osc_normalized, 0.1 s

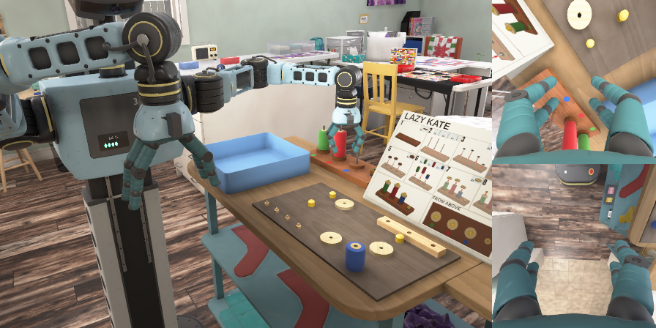R 508 -43 1154, 0 0 -100, 0 100 0, 112, tips 19 -66 131, 19 66 131, -19 66 131, -19 -66 131. L 198 650 975, -1 1 -100, -61 -79 0, 48, tips 19 31 131, 19 -32 132, -19 -32 131, -19 32 131. Base. Camera 1049 -229 1408, -80 48 -37, 53 85 -5

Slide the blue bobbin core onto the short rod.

[0.000, 0.000, 0.000, 0.000, 0.000, 0.000, -1.00, 0.000, 0.000, 0.000, 0.000, 0.000, 0.000, 0.000, 0.000, 0.000, 0.000, 0.000, 0.000, 0.112, -0.101, -0.018, 0.000, 0.000, 0.000, 0.15, 0.000, 0.000, 0.000, 0.000, 0.000, 0.000, 0.000, 0.000, 0.000, 0.000, 0.000, 0.000, 0.000, 0.000, 0.000]
